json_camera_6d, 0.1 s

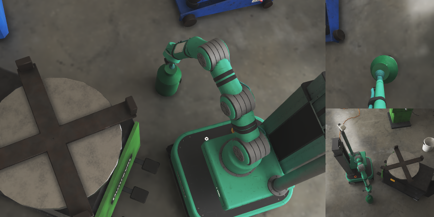R 50 -229 2160, -1 10 99, 37 92 -9, 0. Camera 2210, 10 -35 -93
{"arm": {"position": [0.050, -0.229, 2.160], "rotation": [0.928, -0.369, 0.046, 0.371, 0.924, -0.091], "gripper": 0.000}}

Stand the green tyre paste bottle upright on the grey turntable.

{"arm": {"position": [0.047, -0.226, 2.181], "rotation": [0.924, -0.369, 0.096, 0.380, 0.914, -0.140], "gripper": 0.000}}
